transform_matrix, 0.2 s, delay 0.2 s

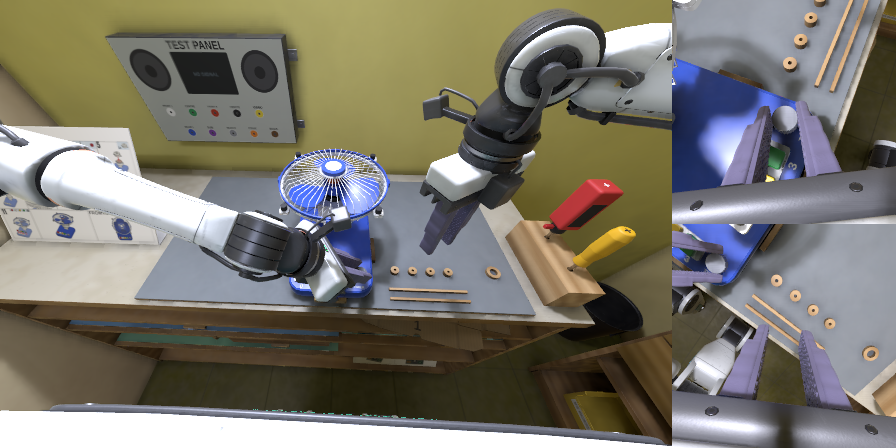R 386 -163 178, 0 0 -100, 50 -87 0, 33. L 382 -37 71, 31 -54 -78, -87 -50 0, 27. Camera 147 3 490, 65 3 -76, 4 -100 0
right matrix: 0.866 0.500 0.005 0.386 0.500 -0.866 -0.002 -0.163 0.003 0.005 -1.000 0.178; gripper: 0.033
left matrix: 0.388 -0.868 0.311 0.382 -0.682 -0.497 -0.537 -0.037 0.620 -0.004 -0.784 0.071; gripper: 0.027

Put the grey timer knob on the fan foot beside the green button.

right matrix: 0.866 0.499 0.004 0.386 0.500 -0.866 -0.002 -0.163 0.003 0.004 -1.000 0.177
left matrix: 0.388 -0.868 0.311 0.382 -0.681 -0.497 -0.538 -0.037 0.621 -0.003 -0.784 0.066; gripper: 0.017
